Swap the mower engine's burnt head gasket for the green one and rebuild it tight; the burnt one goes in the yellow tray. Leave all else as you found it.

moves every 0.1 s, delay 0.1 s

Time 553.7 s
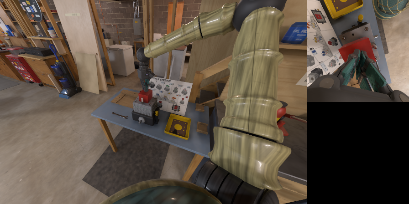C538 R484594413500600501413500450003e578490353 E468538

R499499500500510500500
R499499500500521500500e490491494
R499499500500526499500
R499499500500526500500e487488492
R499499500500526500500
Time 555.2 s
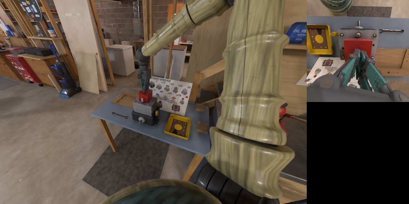C538 R484594413501600500422500562003e559475342 E468538

R498498500501512500500
R498498500500512500500
R498498500500512500500
R498498500501512500500
R498498500501512500500
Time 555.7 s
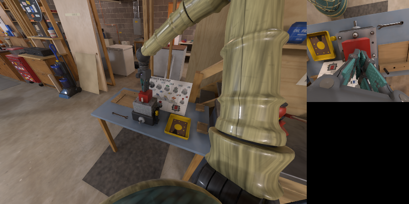C538 R484594413501600500433501574003e555473340 E468538

R498498500500512500500
R498498500500512500500
R498498500501512500500
R498498500501513500500e494496496
R498498500500513500500
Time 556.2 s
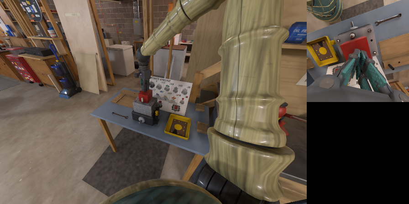C538 R484594413501600500445500584003e551471338 E468538

R498498500500513500500
R498498500501513501500
R498498500501513501500
R498498500500513500500
R498498500500513500500
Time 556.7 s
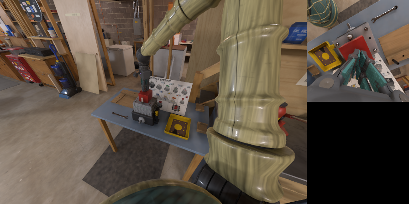C538 R484594413501600500460500592003e549470337 E468538

R498498500500513500500
R498498500501513500500
R498498500501513501500
R499500500500498500500
hold
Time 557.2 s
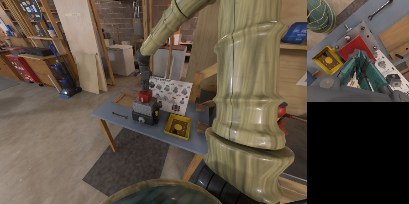C538 R484594413501600500472500596003e545469335 E468538

hold
hold
hold
R499500500500498500524
hold
hold
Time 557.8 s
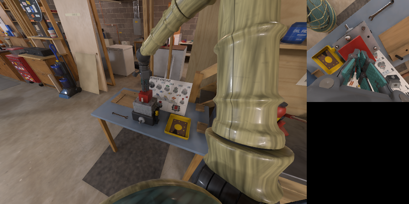C538 R484594413501600500470500595011e545469335 E468538

R500499499
R501495498500499500540
R502478497500499500540e510494491
R507464492500500500538e517489482
R517465481500500500500e523485474
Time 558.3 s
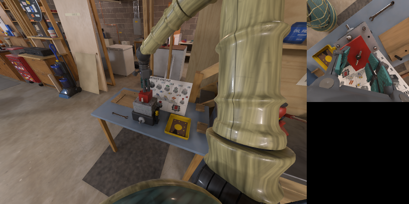C538 R484590413501600500469500595066e548468333 E468538

R526475472e527484469
R529481469e529485467
R527484471e527488470
R517489481
R508496491
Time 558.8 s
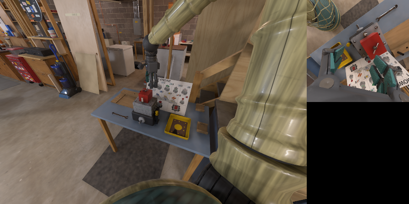C538 R497576400501600501469500595080e562460317 E468538

R503499497
R502499497
R503498496
R503498496
R503498497
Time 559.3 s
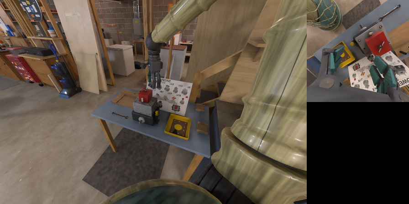C538 R500574396501600500469500595080e565459314 E468538

R503498497
R503498496
R503500494498499499500e482493489
R504503492497499499500e450484478
R502501493498500499500e431482470
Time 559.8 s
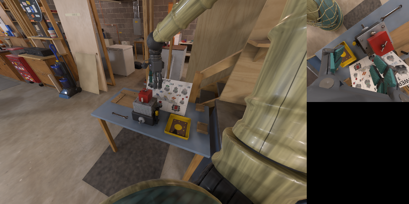C538 R502574394502600499468502595080e562457310 E468538

R501495496500501500500e426486466
R502492500503501501500e430492466
R503493501503500501500e455497476
R503496498e482499488
R504498497
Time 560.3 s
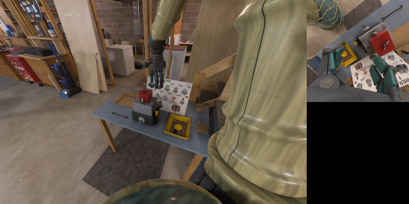C538 R504572393501600500468501595080e530451295 E468538

R504498497
R502498497e497499496
Re496499497
hold
hold
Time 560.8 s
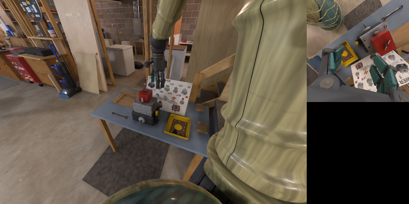C538 R505571391501600500468501595080e528450292 E468538

hold
hold
hold
hold
hold
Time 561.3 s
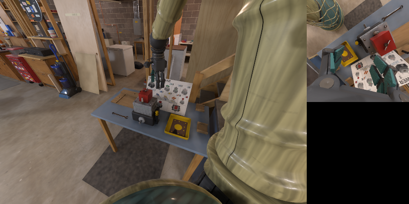C538 R505572391501600500468501595080e528450292 E468538

hold
hold
hold
hold
hold
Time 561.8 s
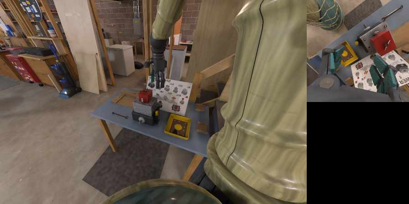C538 R505572391501600500468501595080e528450292 E468538

hold
hold
hold
hold
hold
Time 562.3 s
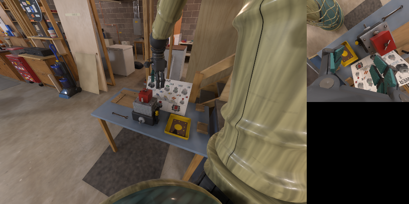C538 R505572391501600500468501595080e527450292 E468538

done
